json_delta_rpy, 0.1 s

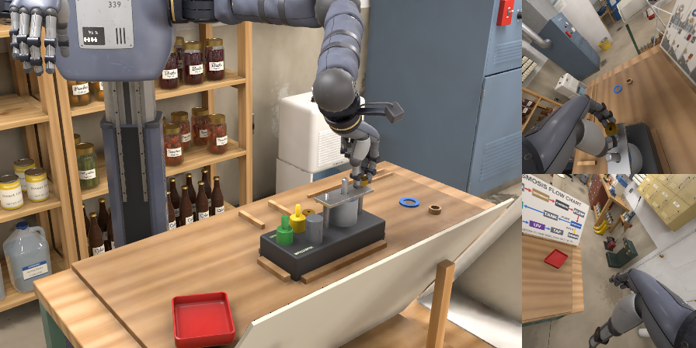R 507 -4 1224, 0 0 -100, 100 0 0, 96, tips 15 -12 123, 21 106 124, 4 106 125, -13 107 122, -28 104 102. L 466 530 981, 0 0 -100, 81 -59 0, 18, tips 15 -30 124, 23 -63 126, 6 -62 125, -10 -42 57, -22 -41 51. Base. Camera 1510 294 1445, -92 4 -40, 4 100 0

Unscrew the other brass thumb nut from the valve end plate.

{"left": {"position": {"x": -0.3, "y": 0.0, "z": 0.2}, "rotation": {"roll": -0.1, "pitch": -0.1, "yaw": -1.1}, "grip": 0.04, "thumb": {"thumb_x": 0.0, "thumb_y": 9.0, "thumb_z": 3.0}, "index": {"index_x": 1.0, "index_y": -4.0, "index_z": 2.0}, "middle": {"middle_x": 0.0, "middle_y": -3.0, "middle_z": 2.0}}}
